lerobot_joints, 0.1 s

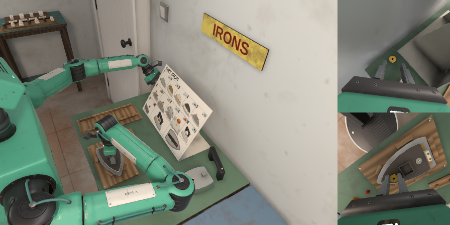R joints 77 13 -88 122 -102 96 132, 365 36 51, 0 0 -100, 41 91 0, 22. L joints 75 44 -75 52 109 -62 126, 814 383 51, 37 -49 -79, -80 -61 0, 40. Torso joints 581. Base. Camera 201 -642 936, 41 62 -67, 85 -52 4
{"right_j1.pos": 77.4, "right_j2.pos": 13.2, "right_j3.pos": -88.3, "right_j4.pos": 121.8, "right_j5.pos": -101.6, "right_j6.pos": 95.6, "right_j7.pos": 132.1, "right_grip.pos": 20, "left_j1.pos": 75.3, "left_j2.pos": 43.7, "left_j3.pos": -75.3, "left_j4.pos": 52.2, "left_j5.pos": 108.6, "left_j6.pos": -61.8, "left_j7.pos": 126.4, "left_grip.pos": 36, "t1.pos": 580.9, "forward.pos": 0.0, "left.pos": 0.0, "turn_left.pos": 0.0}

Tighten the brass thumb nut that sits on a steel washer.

{"right_j1.pos": 75.2, "right_j2.pos": 13.2, "right_j3.pos": -86.4, "right_j4.pos": 122.1, "right_j5.pos": -102.9, "right_j6.pos": 97.6, "right_j7.pos": 159.2, "right_grip.pos": 30, "left_j1.pos": 75.3, "left_j2.pos": 43.7, "left_j3.pos": -75.3, "left_j4.pos": 52.3, "left_j5.pos": 108.6, "left_j6.pos": -61.8, "left_j7.pos": 126.5, "left_grip.pos": 36, "t1.pos": 581.0, "forward.pos": 0.0, "left.pos": 0.0, "turn_left.pos": 0.0}
